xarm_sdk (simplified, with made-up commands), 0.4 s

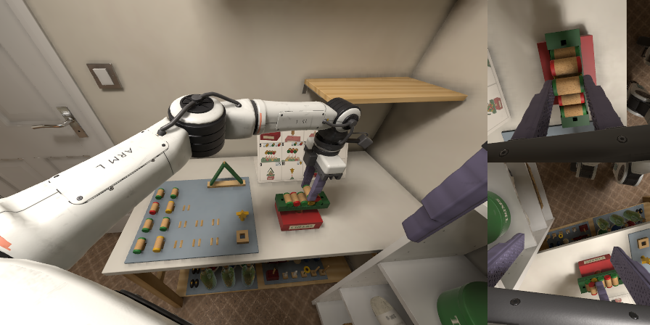R 310 -200 384, 0 0 -100, 0 100 0, 128. L 540 -51 155, 0 0 -100, -91 -42 0, 43. Base. Head 20 41. Camera 149 29 570, 71 26 -65, 35 -94 0
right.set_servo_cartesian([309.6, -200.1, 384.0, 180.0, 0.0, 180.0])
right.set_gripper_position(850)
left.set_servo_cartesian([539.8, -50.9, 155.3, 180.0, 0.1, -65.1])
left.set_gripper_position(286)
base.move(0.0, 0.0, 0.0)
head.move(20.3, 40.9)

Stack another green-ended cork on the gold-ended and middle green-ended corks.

right.set_servo_cartesian([309.9, -200.3, 383.8, 180.0, 0.0, 180.0])
left.set_servo_cartesian([540.2, -51.0, 141.8, 180.0, 0.0, -65.6])
left.set_gripper_position(359)
base.move(-0.2, 0.0, 0.0)
